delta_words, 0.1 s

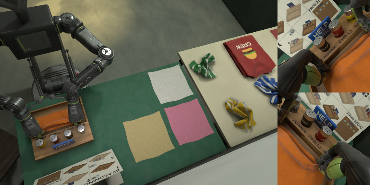R -419 1179 304, 0 100 0, 57 0 -82, 0, tips 16 40 123, 24 50 125, 5 50 123, -10 43 56, -22 42 51. L -242 1177 378, 0 100 0, -18 0 98, 0, tips 16 -42 123, 24 -51 126, 6 -52 124, -10 -43 56, -22 -42 51. Base. Camera 1216, 10 89 44, 99 -11 0

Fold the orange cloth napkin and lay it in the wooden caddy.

R down 2 near 3 tipaway 0t501514495i497493497m500498498r500500500l500500500 L down 2 near 1 tipaway 0t501489496i497509496m499505498r500501501l500500500 B500500500
